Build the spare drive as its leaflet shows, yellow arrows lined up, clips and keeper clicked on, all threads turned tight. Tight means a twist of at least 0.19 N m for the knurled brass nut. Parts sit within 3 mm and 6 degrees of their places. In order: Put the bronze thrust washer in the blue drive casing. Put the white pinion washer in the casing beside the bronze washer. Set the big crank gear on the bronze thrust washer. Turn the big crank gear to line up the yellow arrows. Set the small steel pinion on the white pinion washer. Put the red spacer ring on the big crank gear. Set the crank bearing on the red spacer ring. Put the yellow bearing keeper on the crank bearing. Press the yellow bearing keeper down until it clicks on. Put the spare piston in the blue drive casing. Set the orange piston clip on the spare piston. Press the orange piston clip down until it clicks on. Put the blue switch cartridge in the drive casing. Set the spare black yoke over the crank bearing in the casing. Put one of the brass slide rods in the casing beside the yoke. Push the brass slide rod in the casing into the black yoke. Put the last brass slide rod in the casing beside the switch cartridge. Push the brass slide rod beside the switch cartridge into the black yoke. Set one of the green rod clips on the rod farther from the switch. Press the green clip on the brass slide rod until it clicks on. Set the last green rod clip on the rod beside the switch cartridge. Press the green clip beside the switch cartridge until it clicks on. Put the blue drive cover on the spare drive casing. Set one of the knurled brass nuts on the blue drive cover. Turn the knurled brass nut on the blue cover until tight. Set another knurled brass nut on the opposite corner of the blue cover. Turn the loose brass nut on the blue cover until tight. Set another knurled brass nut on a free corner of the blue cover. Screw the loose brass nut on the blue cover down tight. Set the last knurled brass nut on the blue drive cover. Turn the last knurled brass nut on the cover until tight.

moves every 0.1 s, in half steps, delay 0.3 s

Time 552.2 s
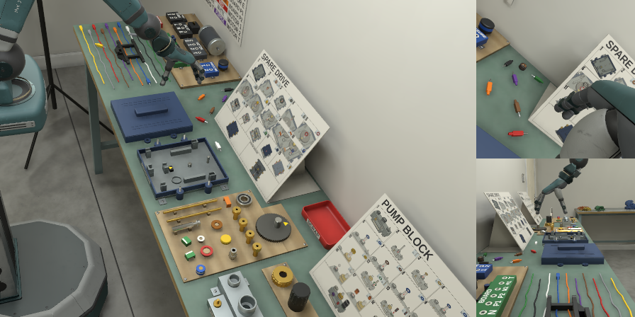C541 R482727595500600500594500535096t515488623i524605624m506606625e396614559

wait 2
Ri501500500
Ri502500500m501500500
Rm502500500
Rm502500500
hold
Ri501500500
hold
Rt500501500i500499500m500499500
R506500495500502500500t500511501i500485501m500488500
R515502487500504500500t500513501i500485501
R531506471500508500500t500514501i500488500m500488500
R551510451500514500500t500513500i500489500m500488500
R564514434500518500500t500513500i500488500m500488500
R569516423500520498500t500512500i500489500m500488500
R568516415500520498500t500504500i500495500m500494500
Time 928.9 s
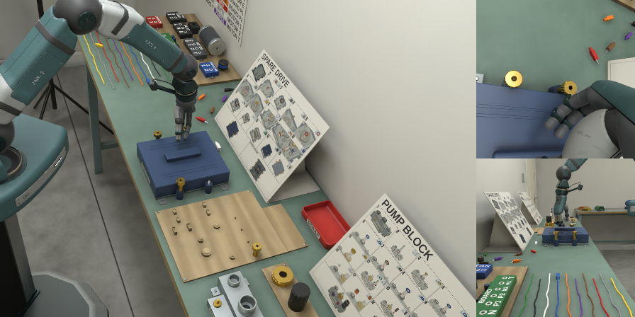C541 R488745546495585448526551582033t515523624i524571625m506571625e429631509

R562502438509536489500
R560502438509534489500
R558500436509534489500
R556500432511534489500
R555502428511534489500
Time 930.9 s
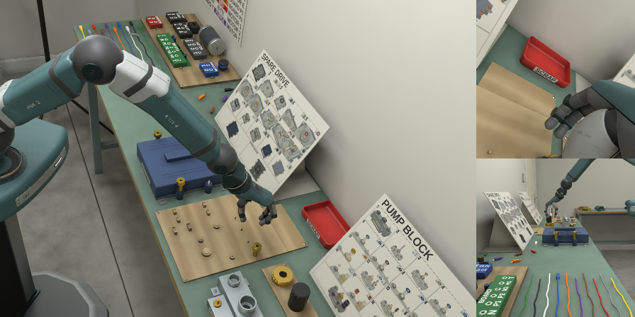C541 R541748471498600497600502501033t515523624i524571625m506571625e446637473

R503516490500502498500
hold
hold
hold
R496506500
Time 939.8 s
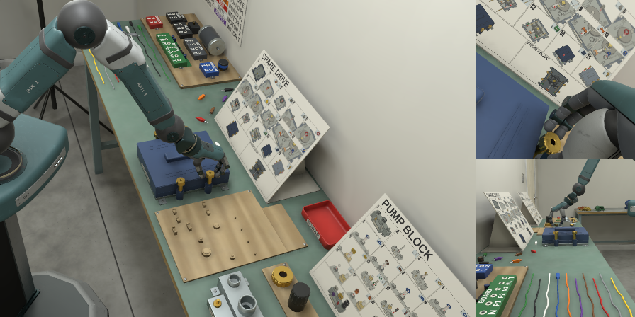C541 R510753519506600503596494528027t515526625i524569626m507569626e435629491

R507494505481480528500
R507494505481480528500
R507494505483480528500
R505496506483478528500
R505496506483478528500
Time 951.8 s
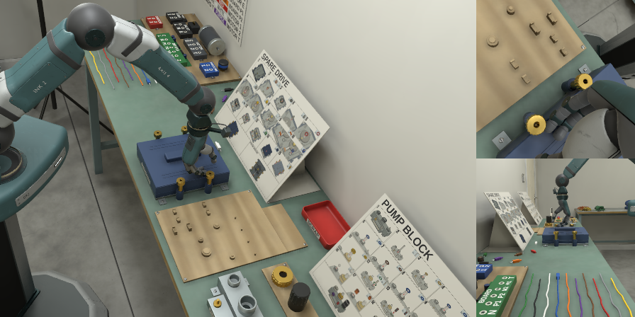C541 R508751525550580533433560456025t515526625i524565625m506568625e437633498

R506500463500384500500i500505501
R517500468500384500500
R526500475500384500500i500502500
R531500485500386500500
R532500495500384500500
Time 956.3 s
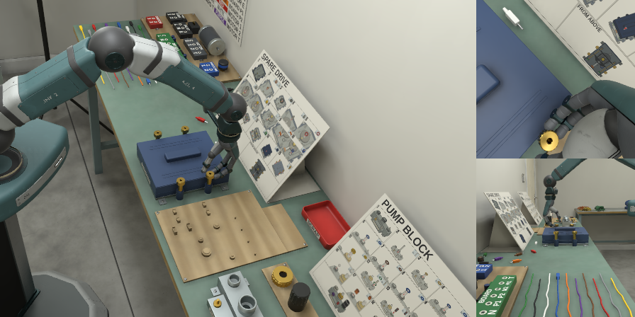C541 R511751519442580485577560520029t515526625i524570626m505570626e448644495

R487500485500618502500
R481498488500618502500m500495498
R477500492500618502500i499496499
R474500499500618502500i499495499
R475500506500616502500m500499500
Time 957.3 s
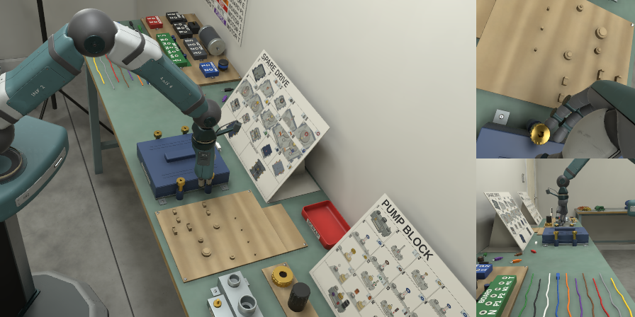C541 R507751520516580558479560423028t515526625i524571626m506567625e438633493

R510500519500570500500i500491499
R509500509500530500500
hold
hold
R504498498i501495498
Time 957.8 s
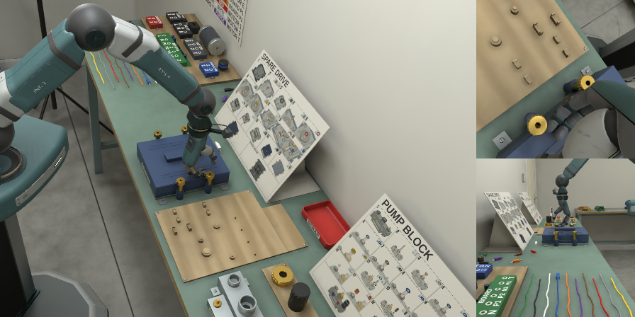C541 R508751524550580533433560456027t515526625i523568625m506568625e438634497

hold
R496496502502498498500
R488494503502490498500i501496499
R483494492500452500500
R486498477500410500500i500501501
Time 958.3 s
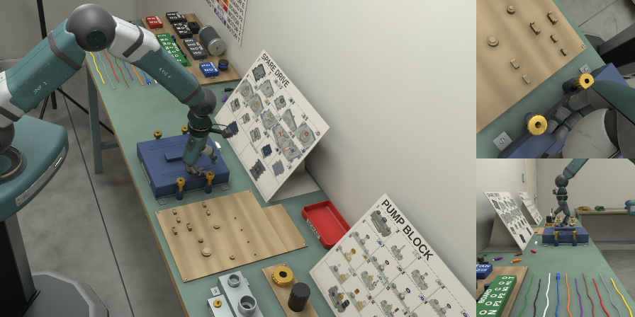C541 R508751525550580533433560456026t515526625i524567625m506568625e438634498

R493500467500388500500i500504501
R499500466500384500500i500504501
R507500469500384500500
R515500472500384500500i500502500
R524500478500384500500
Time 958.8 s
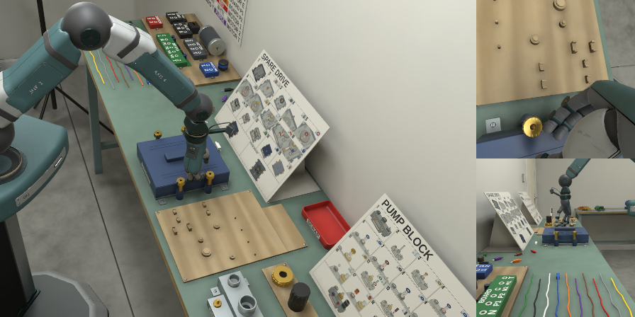C541 R504751520515580558481560423026t515526625i524567625m506568625e437631493

R529500483500384500500
R529500491500384500500
R530500499500382500500
R529500507500382500500
R525500514500384500500
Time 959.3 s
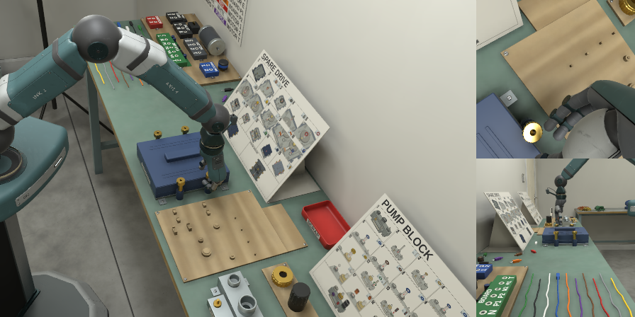C541 R508751514461580546551560439027t515526625i524568625m506568625e442635489

R520500520500386500500
R514500525500384500500
R508500525500384500500
R503500528502384498500
R495500527502384500500
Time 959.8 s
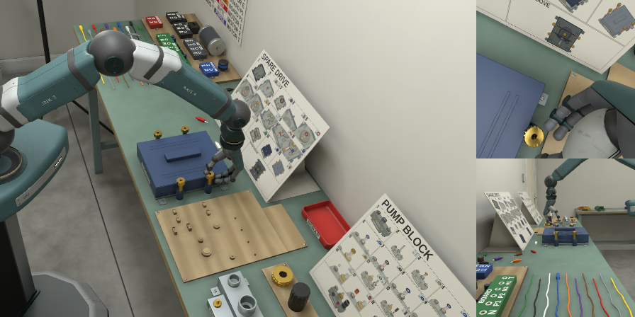C541 R514751516442579483576561522027t515526625i524569625m506568625e450646494

R488500523500384500500
R482500520500384500500
R477498514500384500500
R475498508500384500500
R476500502500384500500
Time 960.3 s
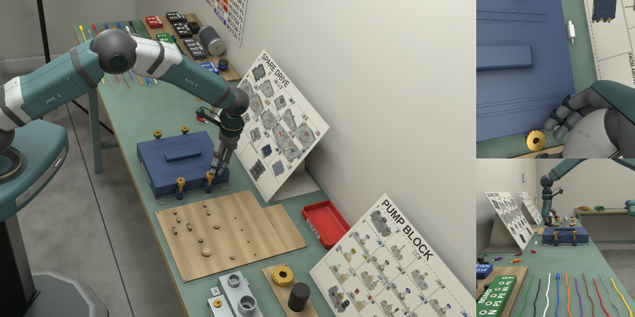C541 R514751520480580443527560575027t515526625i524569625m506568625e449648499

R475500494500384500500
R477500488500384500500
R480498484500384500500
R488500481500384500500
R494500478500384500500
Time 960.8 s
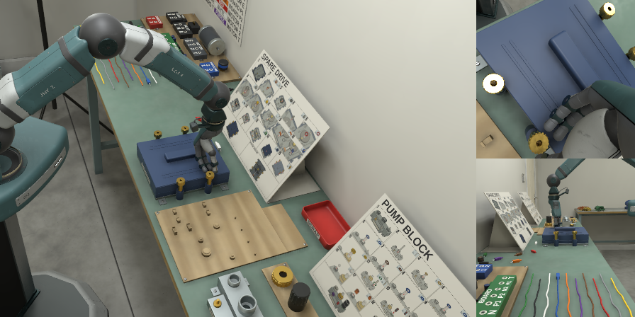C541 R510751522539580454448560561027t515526625i524569625m506568625e442640502

R500500478498392502500
R511502487498432502500
R520504498500482500500
R515504507500540500500
R513502509500586498500
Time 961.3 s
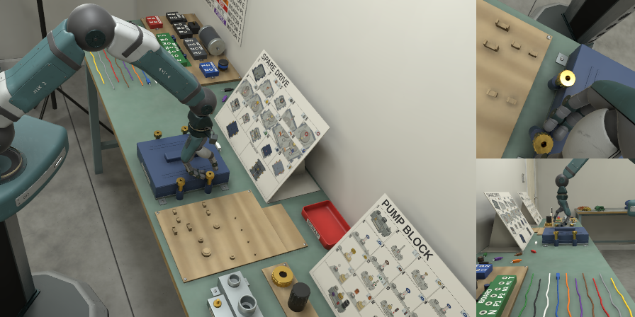C541 R509751519560580508421560490027t515526625i524569625m506568625e438633497

R511504509500608498500
R513502507500614498500
R512504503500614498500i499498500m500495500
R512504501500614498500m500494500
R512504499500614498500m500493500
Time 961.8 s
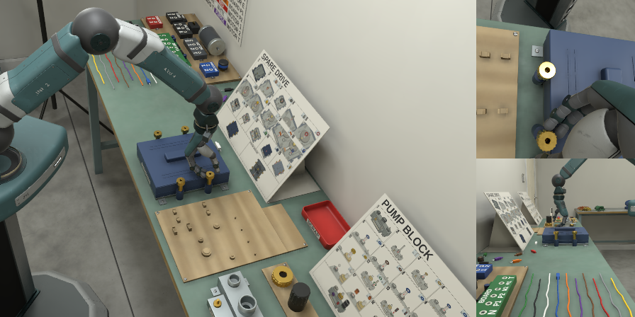C541 R510751519555580475427560532030t515526625i524570625m506572625e440636499

R512504495500616498500m500492500
R511504493500616498500i499497500
R509502493500614498500m500492498
R507504491500614500500m500491498
R507504489500614500500
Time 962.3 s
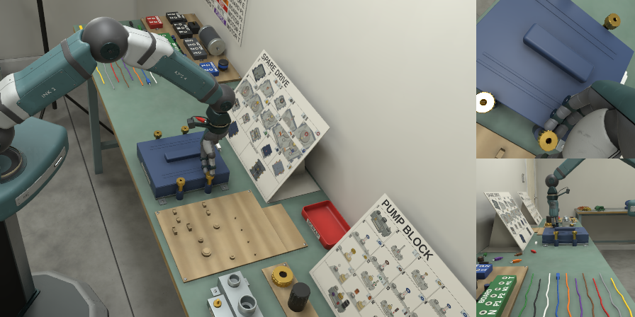C541 R510751519502580440496560580029t515526625i524569626m507571627e445643500

R505502487500614500500m499491497
R503502488500614500500i500498500m499490497
R501502486500616500500
R497500486500616500500m499490497
R495500488500616500500i499498499m499489497
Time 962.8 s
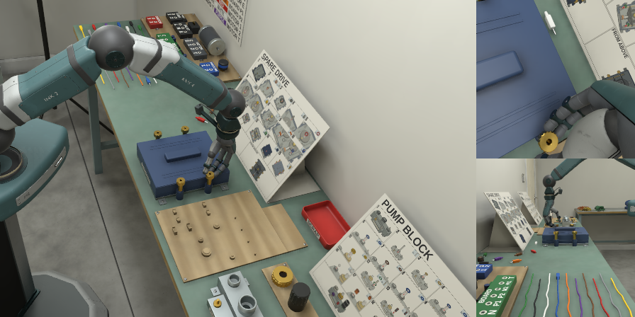C541 R511751519455580460560560552029t515526625i524568626m507571626e448645498

R493500491500608502500
R491500493500570502500m499489496
R491502495500528502500
R492500499m499489496
Rm500489496
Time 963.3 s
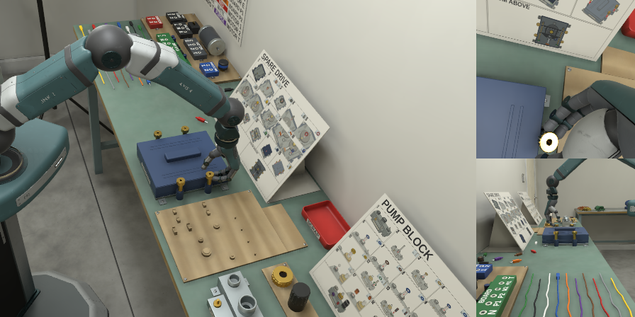C541 R511751519443580517577560478028t515526625i524568625m506570626e447642493

Rm500489496
R498502498500502502500
R502504498m500488496
R508506497500504502500m500489496
R508508497
R504510498i500501500m500493497
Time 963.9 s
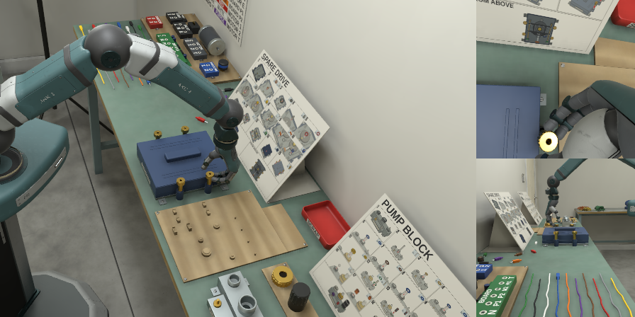C541 R511751519443580518577560476027t515526625i524568625m506569625e447642493

R498512500m500496498
R492512503500500500500m500499499
R490510503m500502501
R490506503m500504502
Rt501500500m500504503
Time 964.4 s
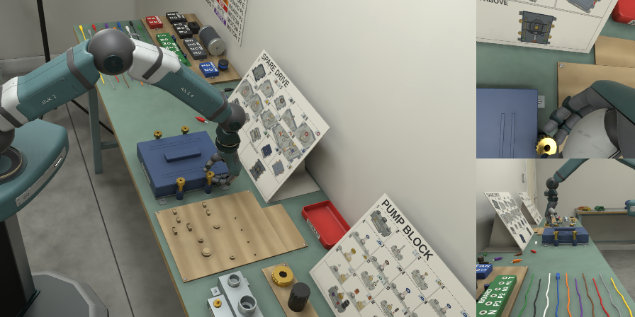C541 R512754518443580519576560475023t515526625i523568625m506560622e449644493

Rm500504502
hold
Rt500507500i500495501m500496501
Ri500490500m500496500
Rt500506500i500495500m500498500
Rt500503499m500498499
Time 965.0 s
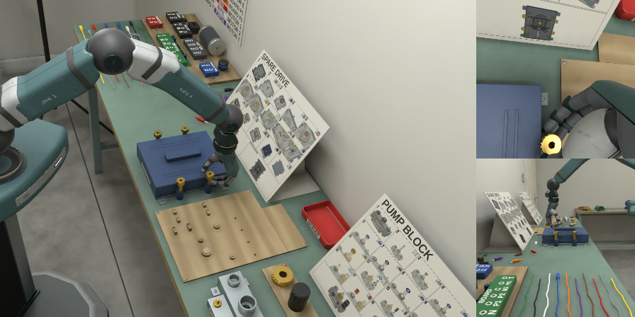C541 R511755519443580519576560475026t515526625i523568625m506566625e448644493

Rt501516495i499494498m500492497
Rt503529489i498487495m499486494
R500500500500502500500t504537483i497482493m499481491
R500500500500514500500
R498500498500526500500i498484494m499481491
R498500496500534502500i498485494
R498500496500536502500
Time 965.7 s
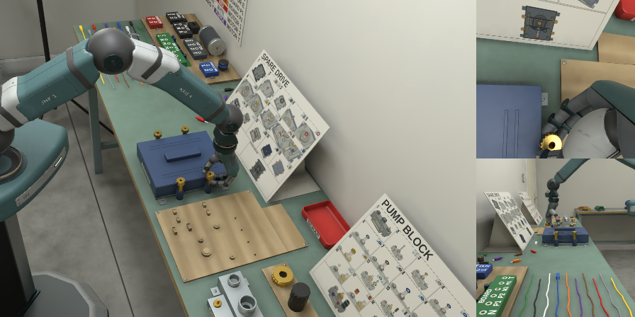C541 R511755519443580519576560474017t515530625i523560625m506565625e448644493

R497500494500536502500
R497500494500534502500
R495500494500534502500
R495500494500534502500t510536483m500480492
R495500494500536504500
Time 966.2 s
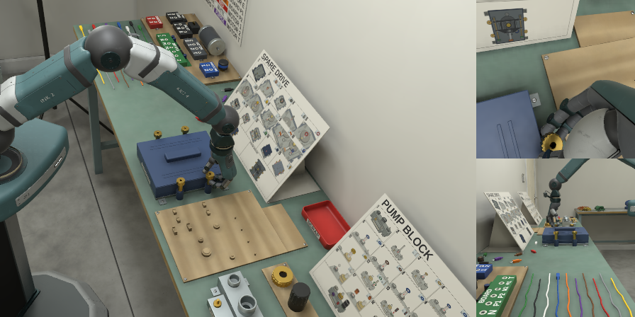C541 R511755519453580537564560451017t511530624i524559625m505566625e447642492

R496500496500536504500
R496500496500534502500
R494500499500532502500
R496500498500522502500t513536483m498480492
hold
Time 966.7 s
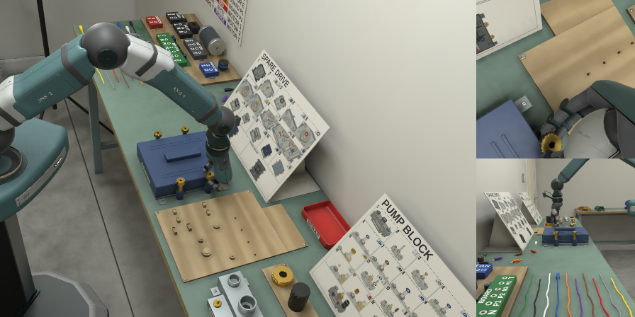C541 R511755519465580549548560436017t510530624i525559625m508566625e446640492

Rt515536483i496485494
hold
R498500500500502502500
R498500500500510502500t516537483
R496500500500518502500
R496500500500516502500
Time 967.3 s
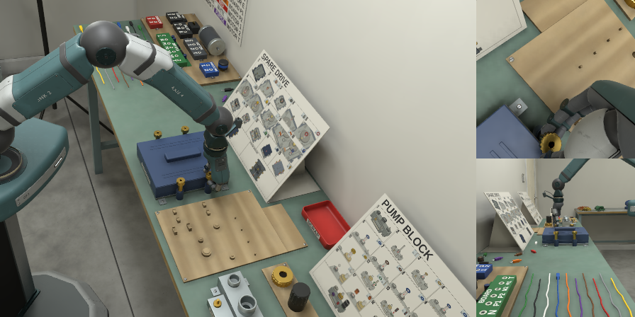C541 R511755519471580553540560431017t510530624i524560625m509566625e445639492

Rt517537482i497484493m496479492
Rt518537482m496478491
hold
Rt513528489i496486495m500490496
R502500498t501510498i498495499m501497499
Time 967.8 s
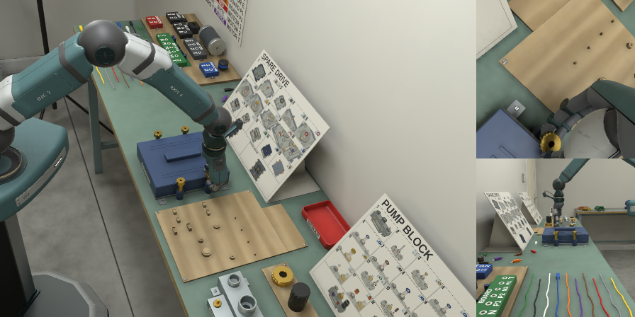C541 R510755519475580555534560427014t511531624i525561625m506561624e445639492

Rt492498500i500502500m501503500
Rt493496500i500504500m501505500
Rt495495499i500505500m500506500
Rt499494499i500507500m501509500
Rt502495500i499505500m501505501
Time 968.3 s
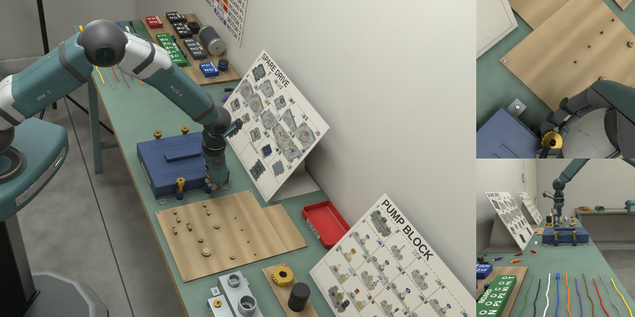C541 R510755519475580555533560427016t514530625i526562625m505561624e445639492

Rt503498500i498502500m501501501
Rt503501501
hold
Rt501501500
hold
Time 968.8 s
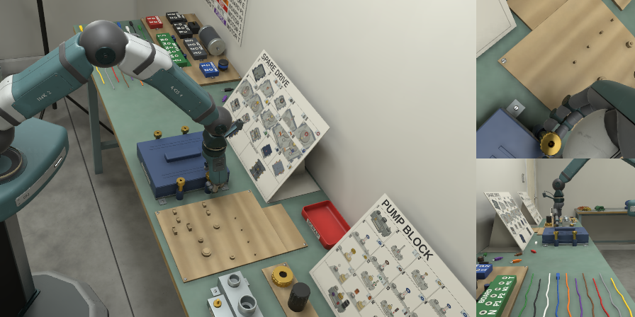C541 R510755519475580555533560427029t514524624i524569625m506568625e445639492

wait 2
R502500502t500505500i500495500m500494500
Rt500503500i500497500m500499500
Rt501514497i499494499m500494498
Rt501511497
R500500500500502500500t501512497i500495499m500493498
R500500498500512500500t501513497i500496499m500492498
R498500498500524500500t501514496i500496499m499491497
R498500498500532500500t502516496i499495499m499490497
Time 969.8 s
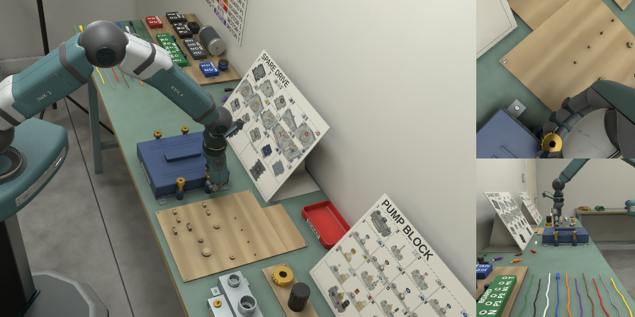C541 R511755519475580555533560427020t515530624i523563625m507566625e445639492

R496500500500532500500t503517495m499489496
R496500500500532500500t504519494i499495498m500488496
R494500501500532500500i499495498
R494500501500532500500t506521493i499495498m499487495
R496500500500532502500t507521493i499494498m498486495
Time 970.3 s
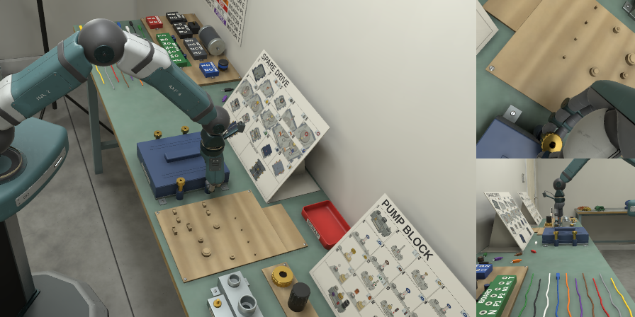C541 R511755519487580559518560422019t513530624i523562625m506566625e444638492

R496500500500532502500t508523492i499493498
R496500500500530500500
R498502500500518500500t509523492i498490497
Rt510524491
R500502498500502502500t510525491i497489496m501490496
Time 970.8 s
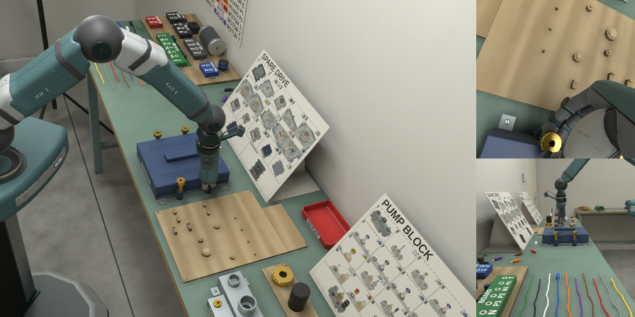C541 R510755519504580560495560420016t511531624i524562625m505563624e443637492

R500500498t511526490i497488496
R500500498500504500500
R500500498500512500500t511528488i496487495m500489495
R498500498500520500500
R500500498500518502500t509530487i496486495
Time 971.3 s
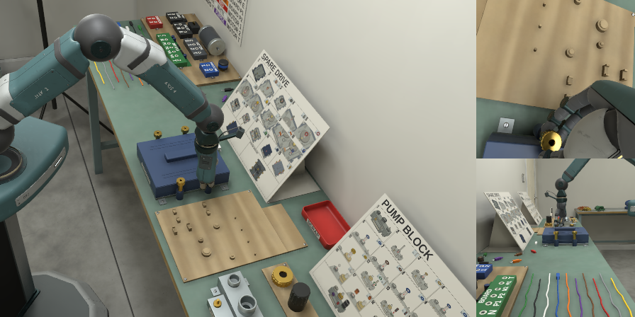C541 R510755519510580560488560421015t513532624i525562625m506562624e442636493

R500500498
Rt509531486i496485494m500487495
R500500498t509532485
R500500498500502500500t510533484m500487494
R498500498500512500500
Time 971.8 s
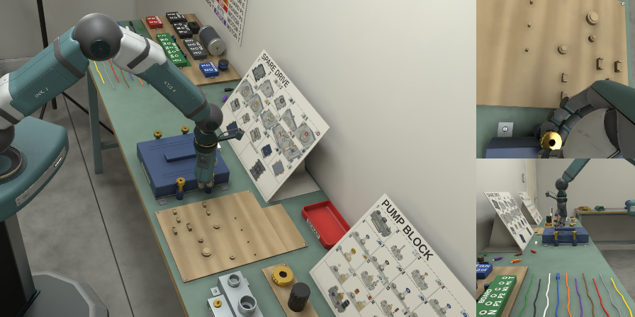C541 R510755519515580558480560423015t514532624i526562625m506562624e442636493

R498500498500520500500i495484493
R498500498500516500500
hold
hold
R500500498500494500500t509525490i496488495m500489496
R502500498500486500500t503509498i498496499m500496499
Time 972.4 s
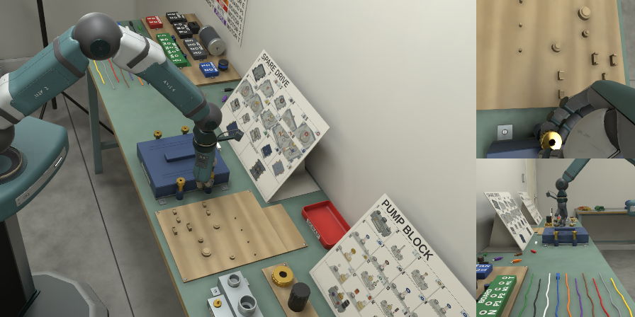C541 R510755519520580557474560425015t513532624i526561625m506563623e442636493

R502500496500486500500t500499500i500501500m500501500
R502500496500490500500t500497500i500503500m500504500
R500500498500494500500t500496499i500505500m500506500
hold
Ri500502500m500499500
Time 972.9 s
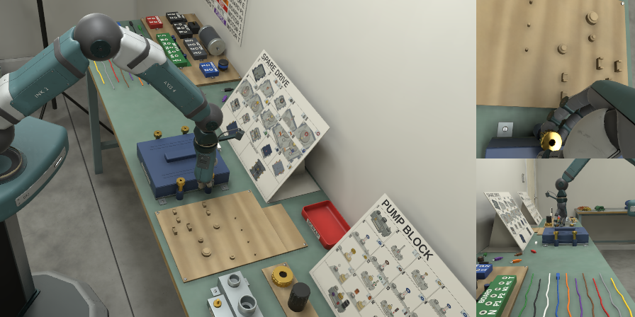C541 R510755519515580558480560423017t513530624i526563625m506563624e442636493

hold
Rt501498501m500499501
R500498498t502498501i499501500m500502501
R501494494i498501501
R501492490
R501490490500498500500
R499490494500492500500m500501501
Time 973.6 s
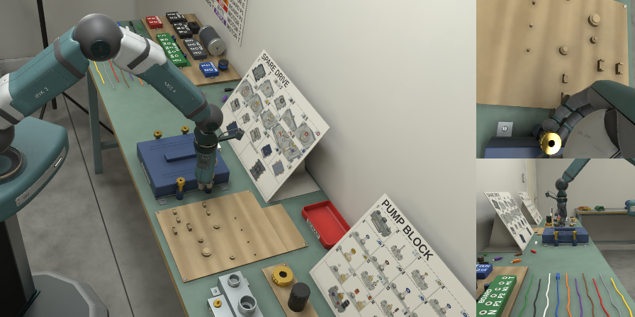C541 R510755519514580559482560422026t514525624i525567625m506566624e442636493

R502490498500480500500
R504494498500470500500
R506496497500466500500
R506498499500466500500
R506500499500464500500
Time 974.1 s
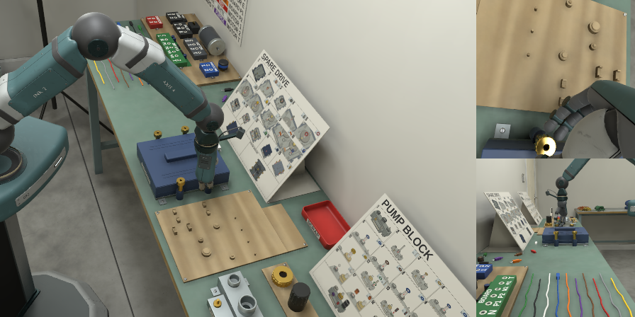C541 R510753517510580559487560421028t515525624i524568626m506568625e441635491

R506500499500464500500
R504500500500466500500
R504500502500466500500
R506500501500464500500
R506500501500464500500
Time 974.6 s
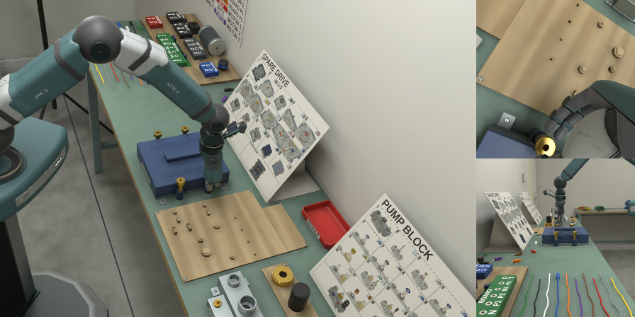C541 R511752517488580559515560421028t515525624i524568626m506569626e443637491

R504500502500464500500
R504500504500464500500
R504500504500464500500
R504500504500464498500
R504500504500464500500
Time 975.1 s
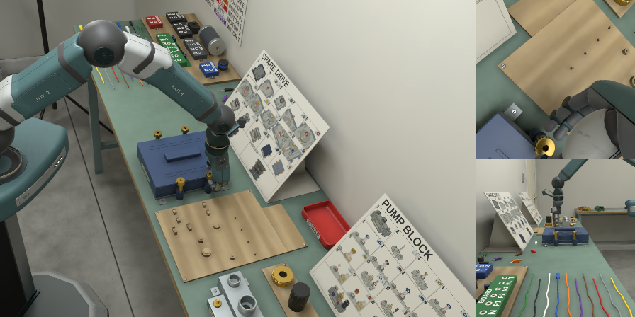C541 R512752517470580552539560430028t515525624i524568626m506569626e445639491

R504500504500464500500
R504500504500462500500
R504498504500462500500
R503498506500462500500
R503500506500464500500
